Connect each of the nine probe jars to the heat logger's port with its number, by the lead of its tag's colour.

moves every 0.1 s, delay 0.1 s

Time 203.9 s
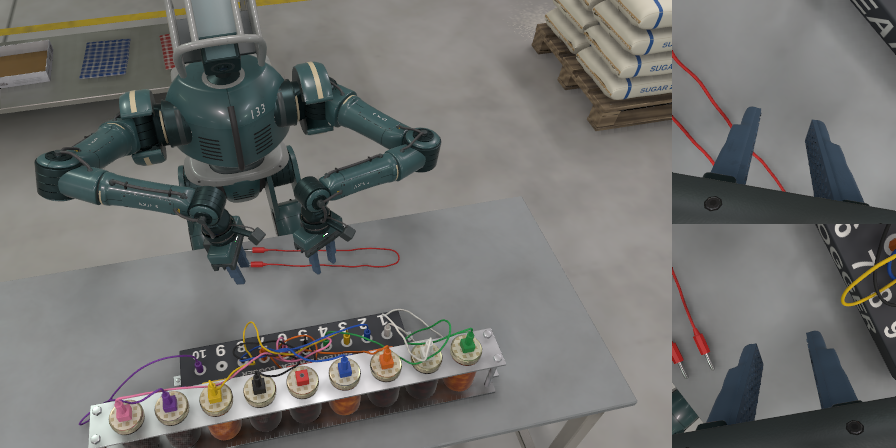C549 R442775450513599499497499400036e361710462 L487786467505600494432499427036e546740512

R478532518500488511500e500505498 L474501524513480517500
R486521511500493507500 L474501524512480518500
R493510506500497504500 L473501524510480519500
L473500522508480519500
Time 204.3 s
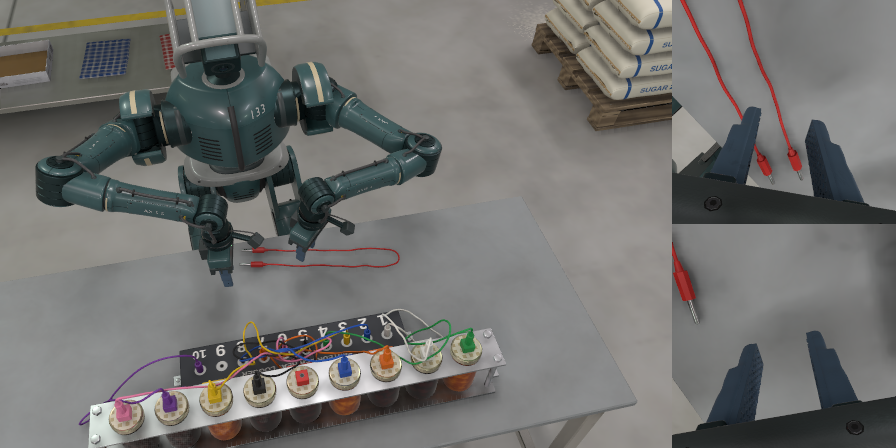C549 R435785456501600499510499400036e361712461 L475786478477597510458499409036e548745515

L473500521507480520500
L473499520506480521500
L473499520504479521500
L475500518502480520500
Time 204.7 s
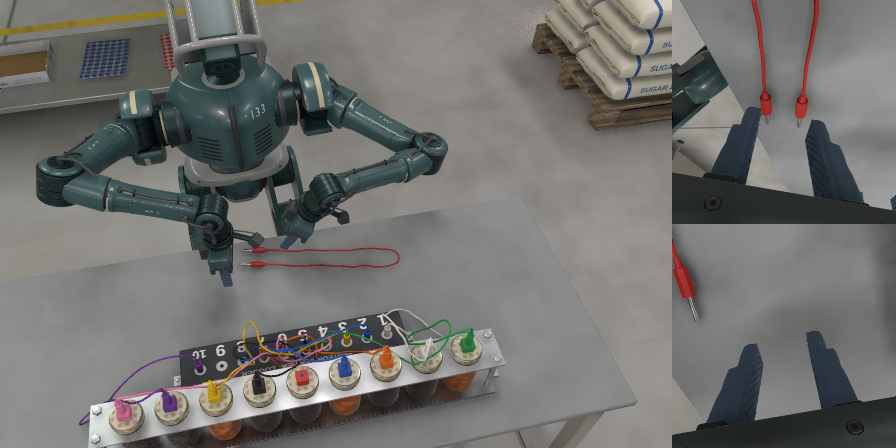C549 R435785456501600499510499400036e361712461 L464786486449586507485499401036e552751522

L479504514501484517500
L484508510500488513500
L490510507500493508500
L496509503500497504500
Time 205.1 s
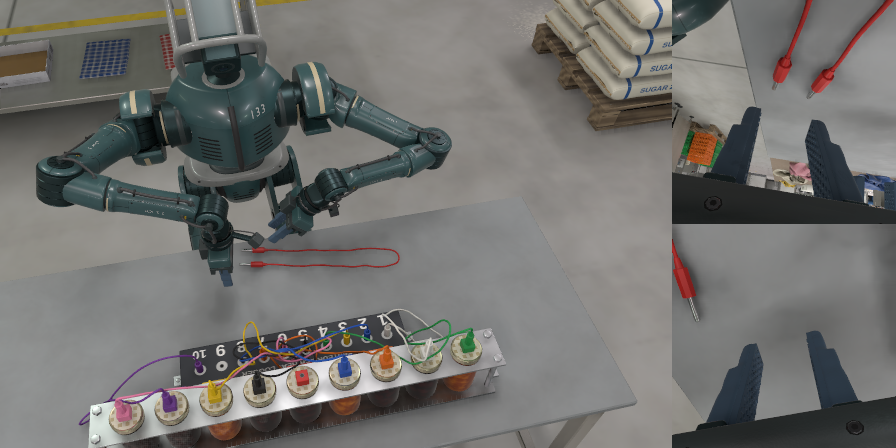C549 R435785456501600499510499400036e361712461 L455789492430571494508500400036e557758535

L499506501
hold
hold
hold
L489510500500504500500
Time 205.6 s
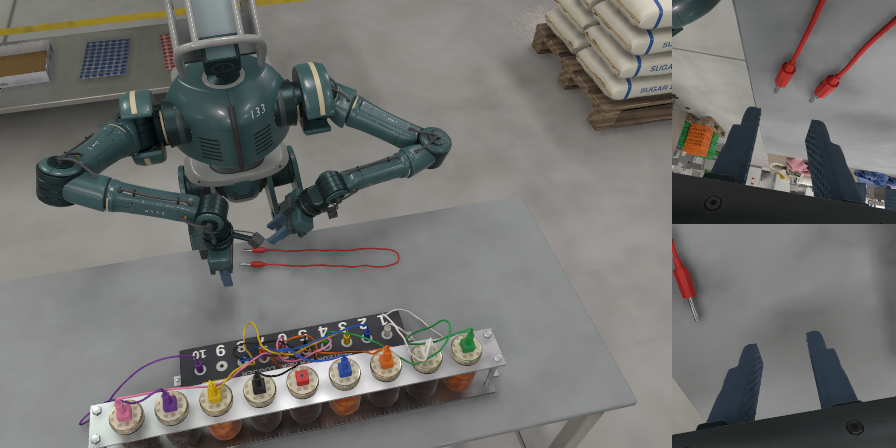C549 R435785456501600499510499400036e361712461 L455790492429570493509500400036e557759536

L479521500500507499500
L478526500500507499500e485514479
L484526501500506500500e488512486
L491522501
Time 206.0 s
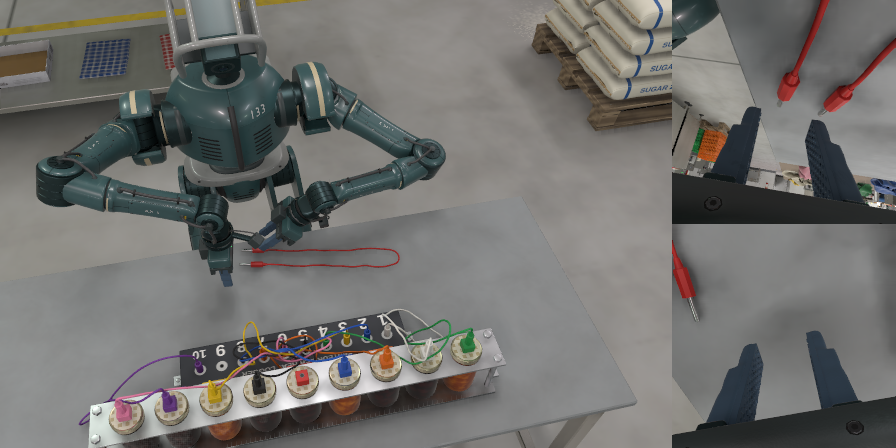C549 R435785455501600499510499400036e361712461 L448798492429571499501500400036e553764529

L497516500
R500500500 L500511500
L501508500
L501504500
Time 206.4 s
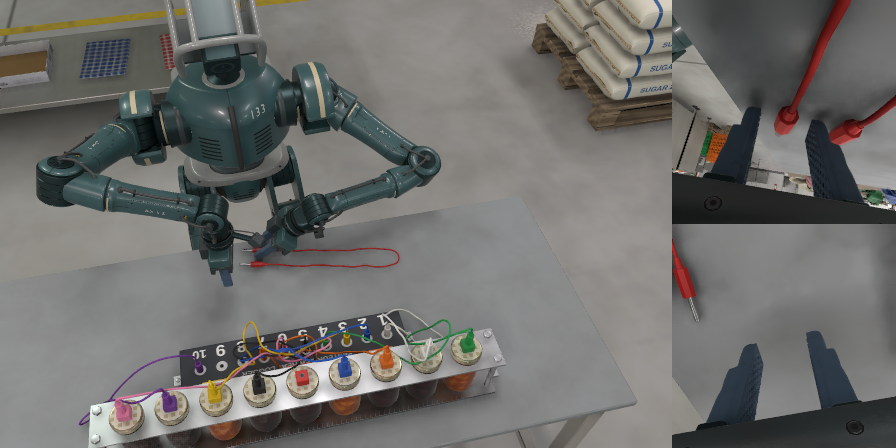C549 R435785456501600499510499400036e361712461 L446805492429571501498500400036e551768528

L501503500500500499500
hold
hold
L501503500500500499464
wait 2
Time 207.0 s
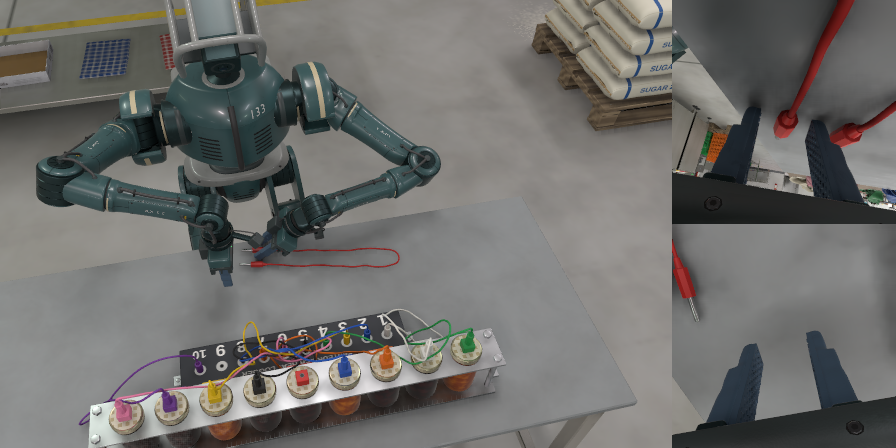C549 R435785456501600499510499400036e361712461 L446806492429570501498500400031e551768528

hold
hold
hold
hold
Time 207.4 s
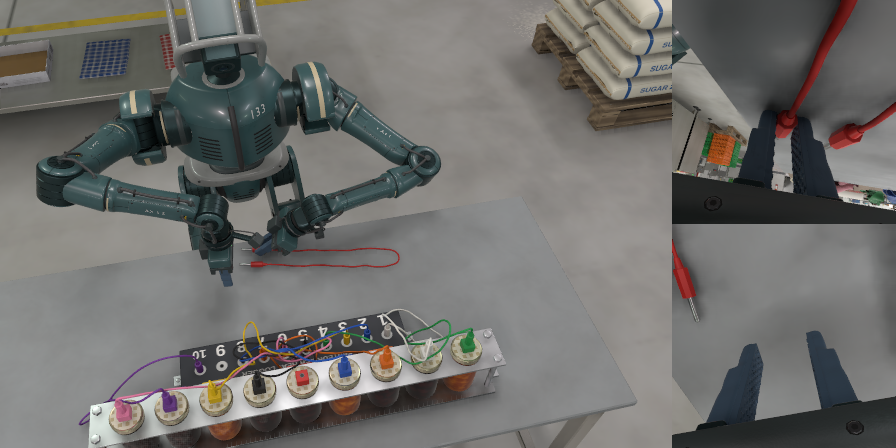C549 R435785456501600499510499400036e361712461 L446806492429571501498500400013e551768528

hold
R500500500501500500500 L500497499
L503489499
L512480498
R501500501500500501500 L525476498
R505501506500500504500 L540479497
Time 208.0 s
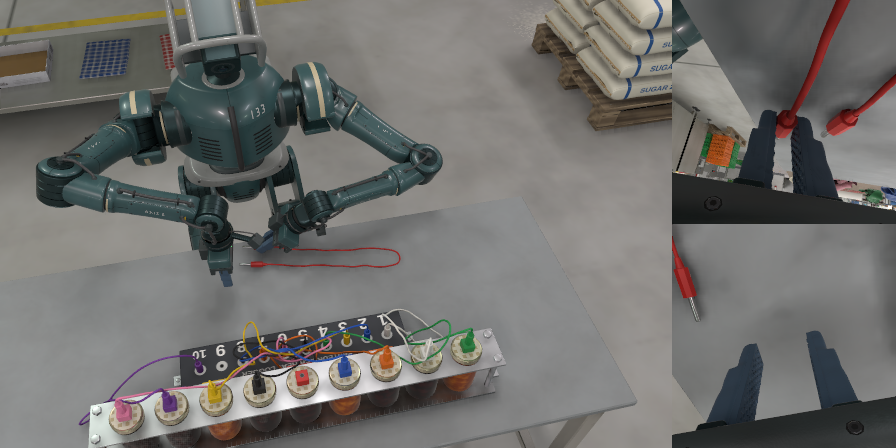C549 R435785456501600500510500400036e361712461 L448801492430571501498500400013e552765529

R511502514500501508500 L553484496
R520502525499503514500 L560488495
R526503534498504519500 L561489495
R530503539499504522500e579494510 L562490496
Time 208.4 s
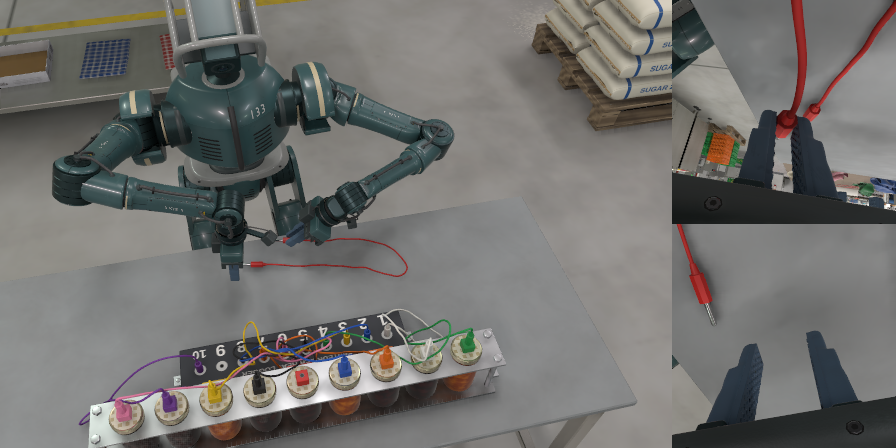C549 R440786462488599500507501400036e374710461 L470793490430571501498500400013e560757544

R530504539500504522500e579501517 L561490496
R526508533499504519500 L558490495
R520512526500503515500 L554491496
R511512515500501508500 L540494497
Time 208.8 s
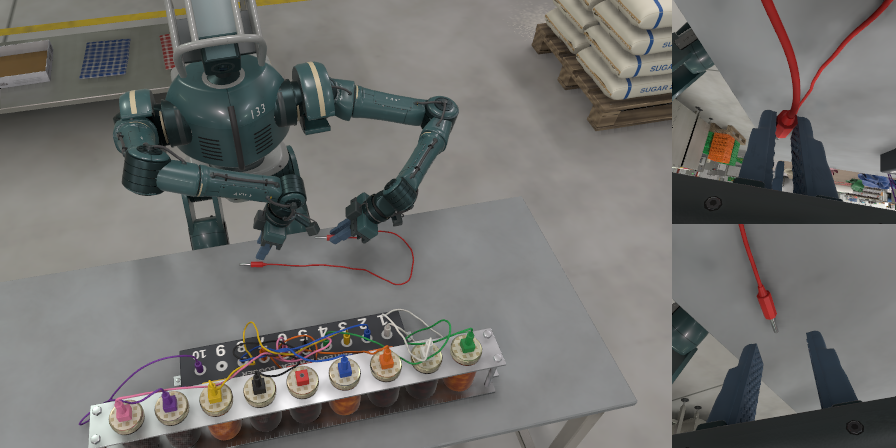C549 R452788478457590500501500400036e407710467 L497788488429571501498500400013e564750558

R504510506500500503500 L525496498
R501506501 L512498499
R500502500 L504499499
hold
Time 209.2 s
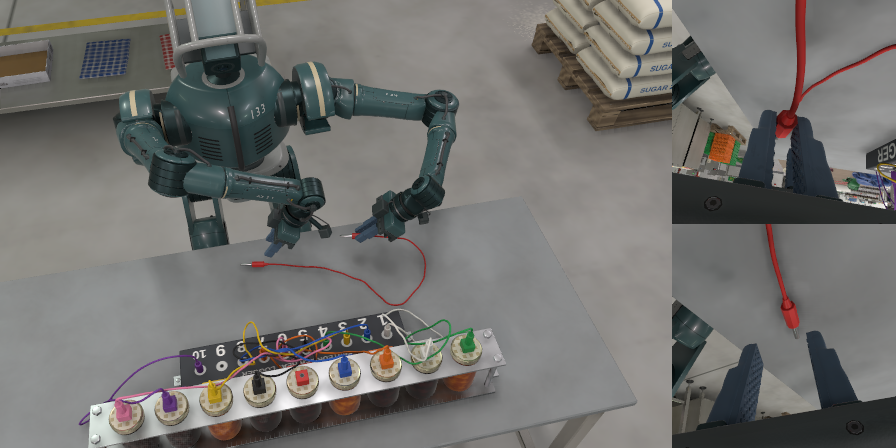C549 R455792482450586500500500400036e415715470 L510786487429571501498500400013e564748560

hold
hold
R492509498500503505500
R485518496500506509500
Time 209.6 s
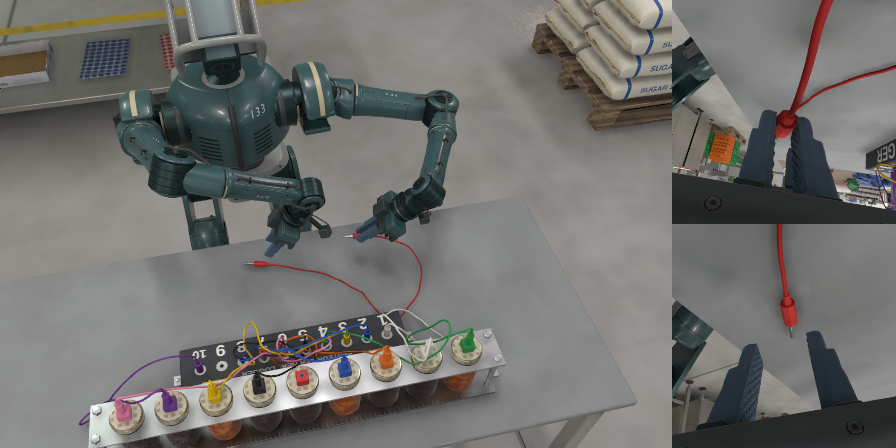C549 R455792482449586500499500400036e415716469 L510786487429571501498500400013e564748560

R484524496500506509500
R488525497500504507500e506516499
R494520499500502504500e505512500
R498515500e504509500
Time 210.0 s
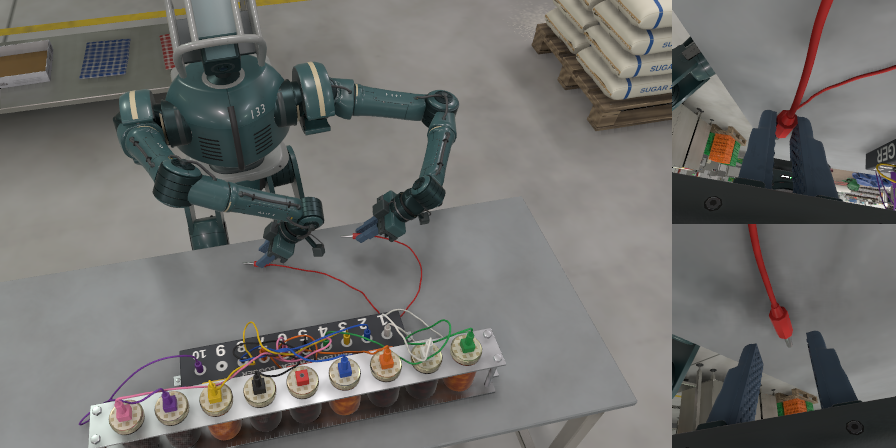C549 R449802481439579505492500400036e417723469 L510786487429571501498500400013e564748560

R500512500e503507500
R500509500e502505500
R500504500
hold
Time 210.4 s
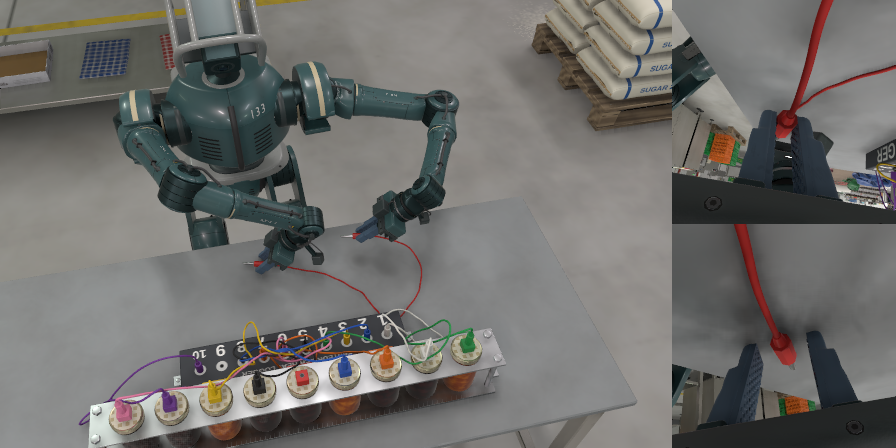C549 R449807481439579505491500400036e418725469 L510786487429571501498500400013e564748560

hold
R500502500500500500464
hold
hold
hold
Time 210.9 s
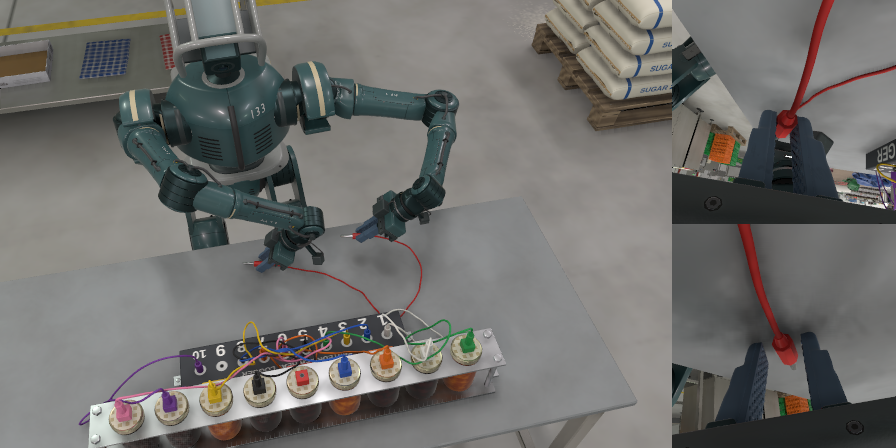C549 R449807481439579506491500400018e418725469 L510786487429571501498500400013e564748560

hold
hold
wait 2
R499496498 L498496494501503497500
R499489498 L495491487501508493500
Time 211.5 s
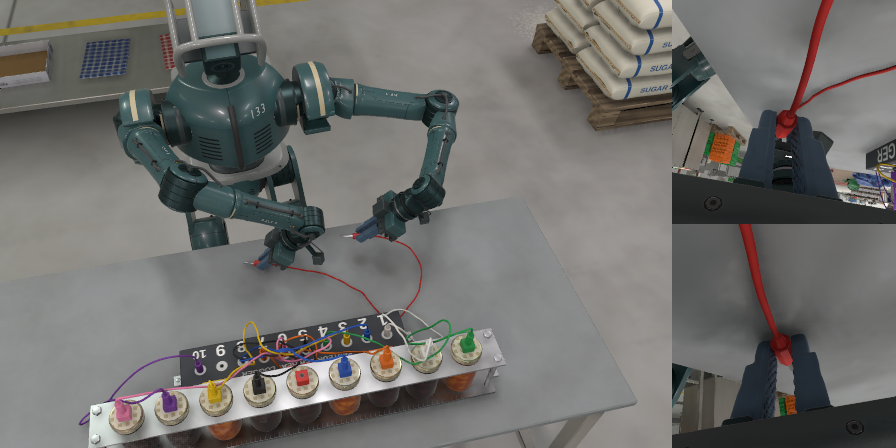C549 R449807481439579505491500400014e418725469 L510786487430571502497500400013e564749558

R498480495500501496500 L490484478499514488500
R496474489499503492500 L488479470497518483500e488495440
R492474480498506486500 L486477464495521480500
R489477473497508481500 L486476462494522480500
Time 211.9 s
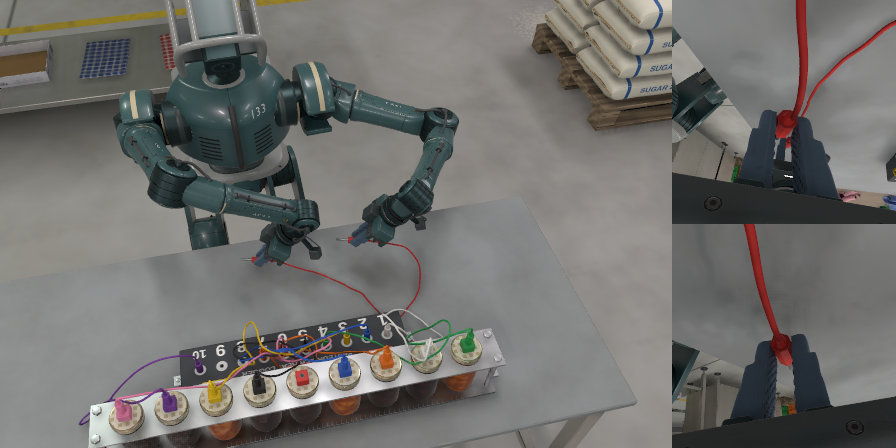C549 R448799478444583506489500401014e412719467 L506780478445582513478500402013e561749541

R488479469496509478500e442478489 L486477461492522481500
R488482467496509478500e440483493 L486478460490523482500e470467453
R488483466495509477500e439488497 L485479459488523482500e470456463
R488484464493509477500 L485479457486523483500e469455471
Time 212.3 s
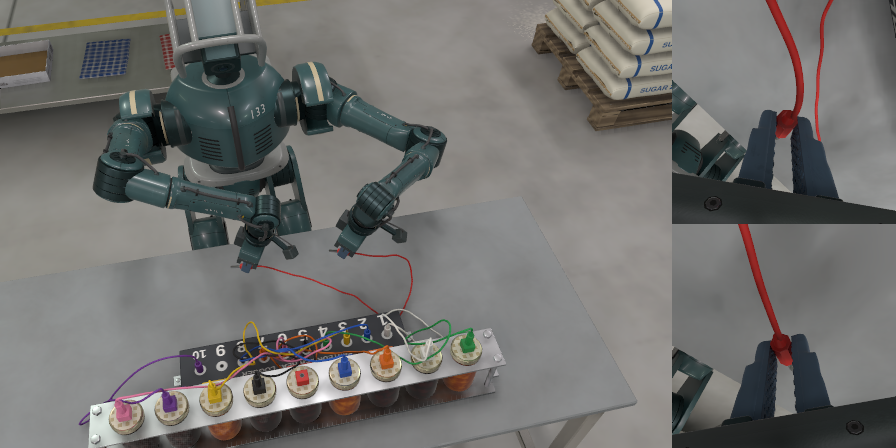C549 R442789463478597506474500403014e380708462 L499768458481597515442501418013e545733511

R488486465492509478500 L486481457485523485500e469466476
R488488464491509478500 L486482456483523486500e471478480
R487489463491509478500 L484484455482523488500e474484484
R487489463490509478500 L483485455481523490500e478488487
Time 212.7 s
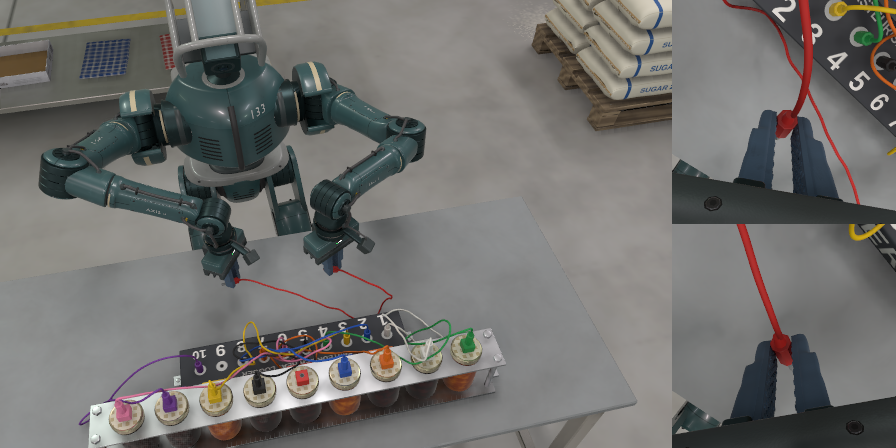C549 R437783447513599494461500408014e355709464 L493759439506600493418501443013e531721501

R487491463489509478500 L482486455480523491500
R487493463488509479500 L481487454480523492500
R486495462488509480500 L481488454479523495500
R486495462488509480500 L480490455478523497500
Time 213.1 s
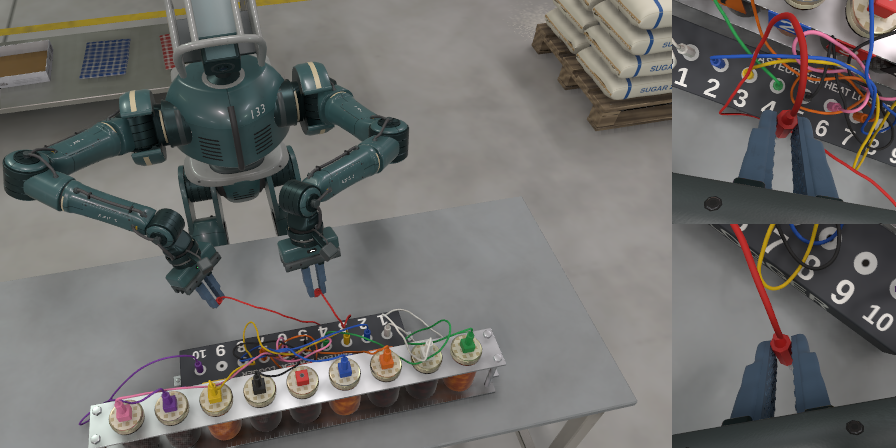C549 R431779430542587474448500414014e336717470 L484753419511592462403501475013e524719497

R487497463487509481500 L480492456479522499500
R489501466487508484500e483516508 L482495458481521500500
R494506471490506488500 L489501462485517501500
R501509478493504492500 L496508468489511502500
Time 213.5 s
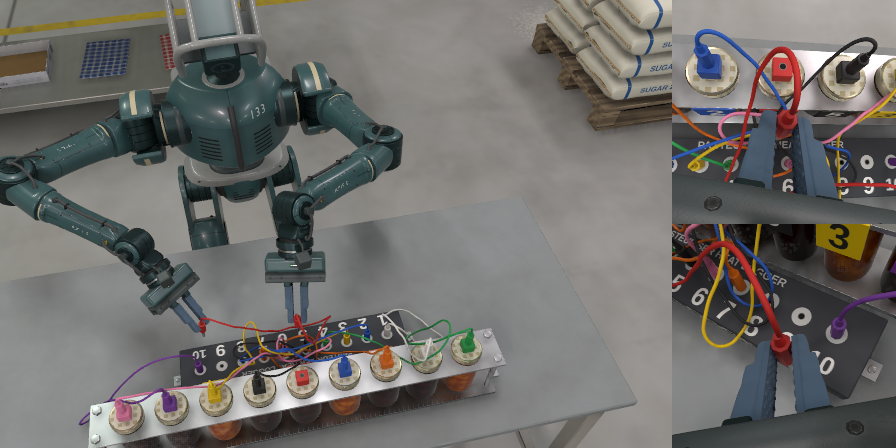C549 R426778416557569455439500421014e329723473 L477749402499578437400501503013e522723495

R505509486497502496500 L502510479494505502500
R506507493 L504509488
R503504497 L503505495
hold
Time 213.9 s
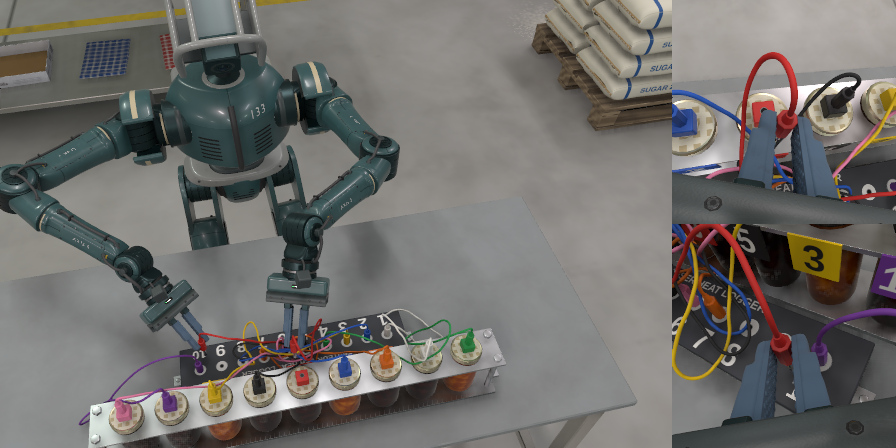C549 R428782409561561450436500423014e330728471 L477752392491571430401500513013e520728493

L500501500
hold
R502500499 L501501498
R510501495 L504501492
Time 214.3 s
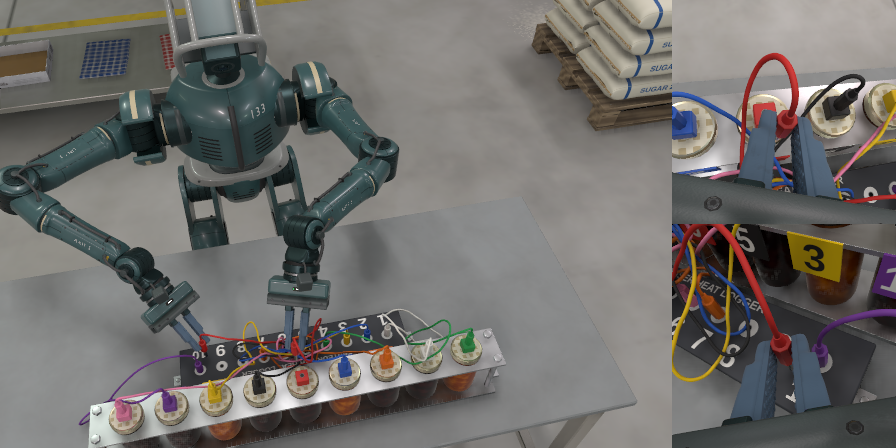C549 R428782409561561450436500423014e330728471 L477753391491571430401500513013e520728493

R517503492 L507501487
R517504492 L507503486
R513504494 L505503489
R508504496 L503503494
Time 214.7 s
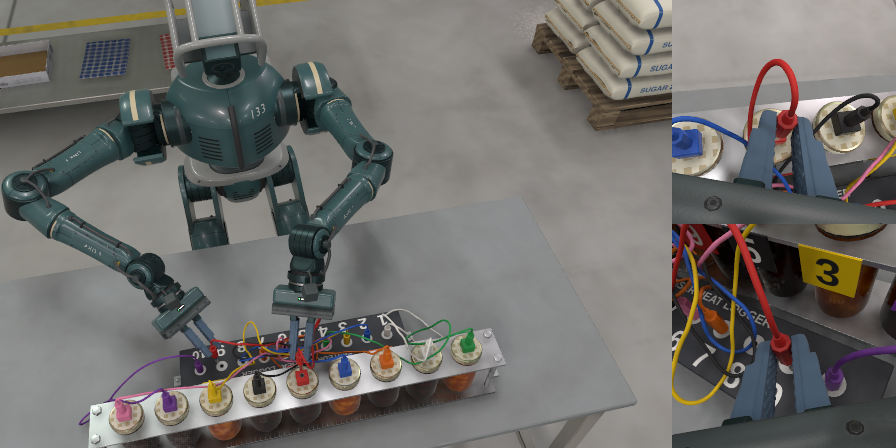C549 R435784406561562450436500423014e336728467 L479754386491571431401500513013e517729491

R503504498 L500504497
R501506499 L500506498
R501507499 L500507499
R501509499 L500509499
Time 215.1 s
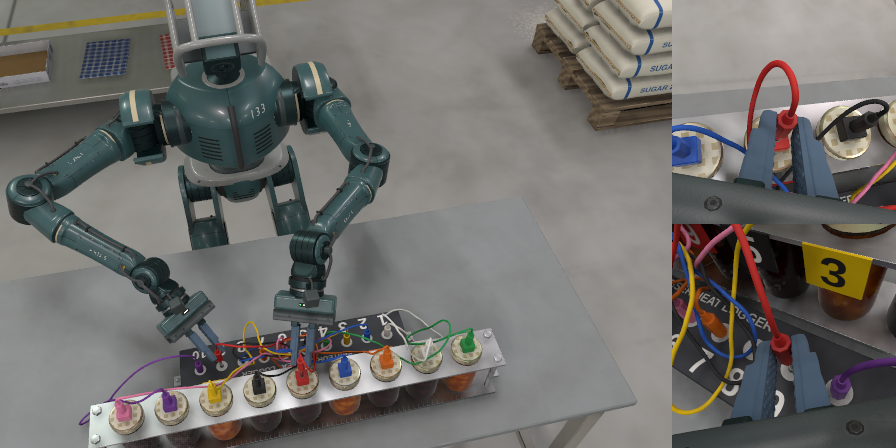C549 R436786405561562450436500423014e338730466 L480756385491571430401500513013e515730491

R500509500 L500510500
R500507499 L500507500
L500502500500501500500
hold
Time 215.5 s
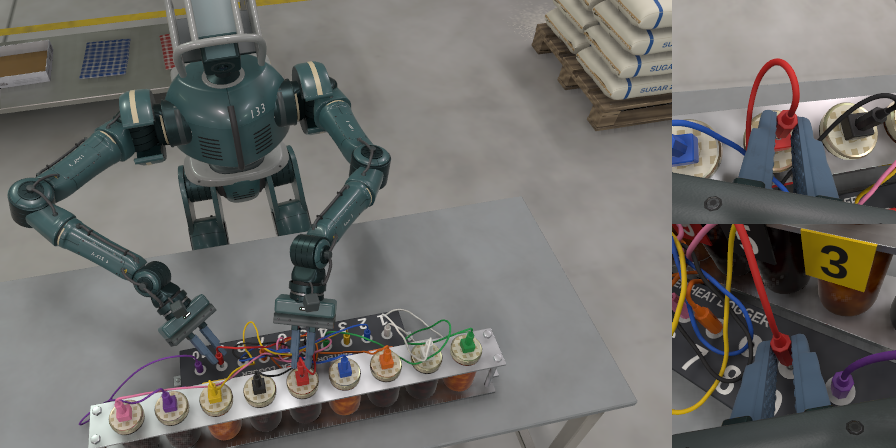C549 R436789405561561450436500423014e339732465 L480759385491571430401500513013e516732491

R500502500
hold
R500503499e502499499 L500503499
R500509499501500501500e504499498 L500509499502500500500
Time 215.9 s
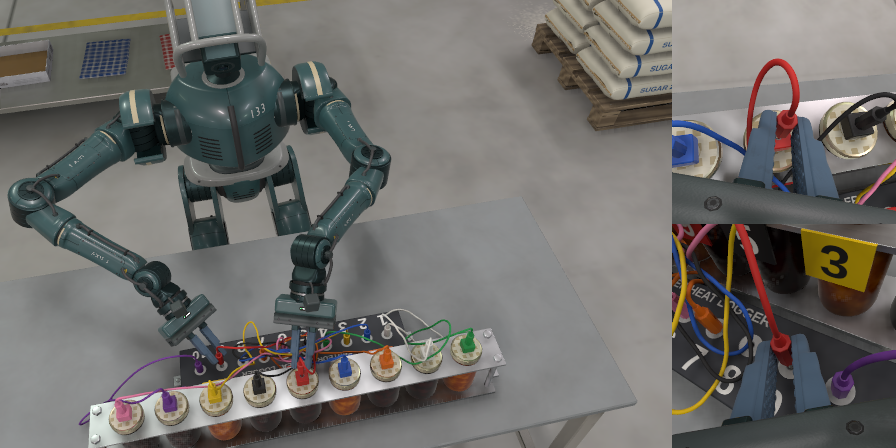C549 R436789405561561449436500423014e338732465 L480759385490571430401500514013e516732491

R501516499502500502500 L500516499503500500500
R501520499502501503500 L500519499503500500500
R500522499 L500522499
R500527499 L500525499
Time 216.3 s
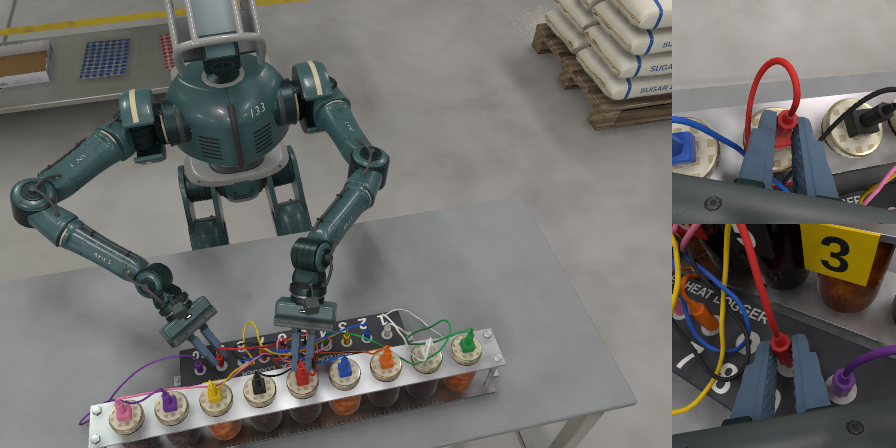C549 R436791405560561449436499424014e339733464 L480762385490571430401500514013e515735490

R500529499 L500523499504500499500
R501521499 L500521499
hold
L500521499505500500500
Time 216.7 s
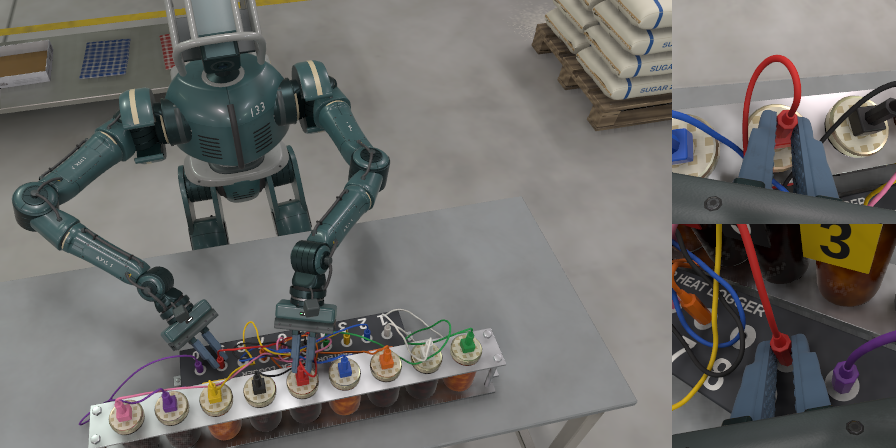C549 R436794405560561448435499424014e340735464 L480763385491570430401500514013e516735490

hold
R501519499 L500520498
R501512498503500502500 L500514498504500500500
R501506498502500501500 L500506498503500500500
R501501499 L500502498502500500500
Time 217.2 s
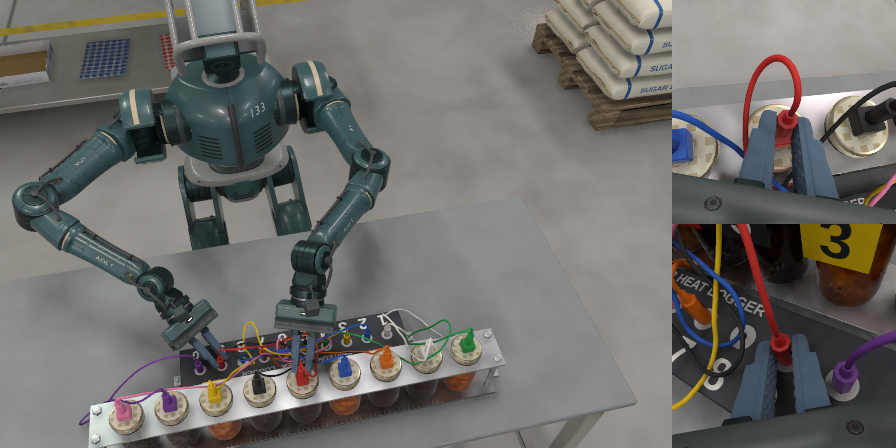C549 R436794405560561449436499424014e339735464 L480763385490570430401500514013e516735491

R501497499501500500500 L500498498501500500500
L500497498
hold
R501496499
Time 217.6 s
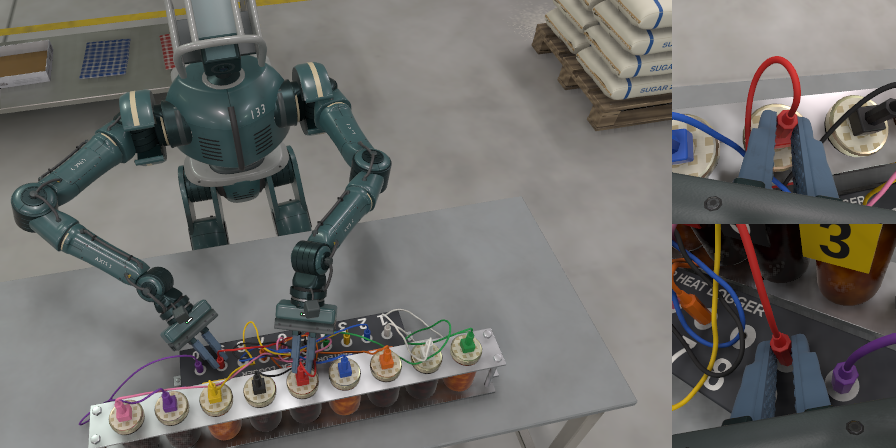C549 R436794405560562449436500424014e339735465 L480763385490571431401500514013e516735491

hold
R501497499499500500511 L500497499499500500522
R501498499 L500499498
R500501499 L500501499
hold
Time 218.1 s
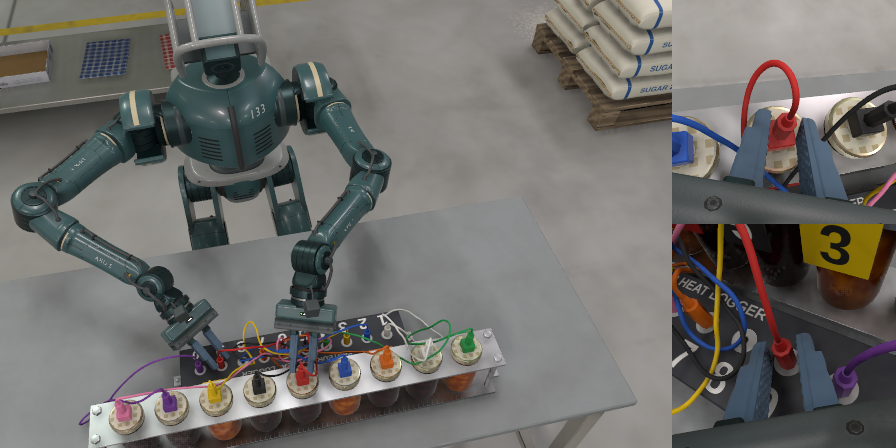C549 R436793405560561449436500424024e339734464 L480763384490571430401500514026e516735490

R499501501 L500500501
R497494503 L501494504e504493502
R493486506e491489506 L502486507
R486477512e485483511 L502477514
